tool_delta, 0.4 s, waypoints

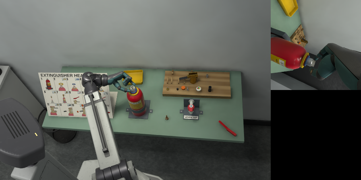R -223 1296 869, 76 43 -48, 54 -1 84, 14, tips 15 25 122, 15 70 123, 6 36 86, -9 31 78, -18 32 70. Base. Camera 1557, -13 83 54, 99 15 0

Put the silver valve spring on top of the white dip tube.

R392501448500500500499t500500500i500500500m500500500r500500500l500500500 B500500500
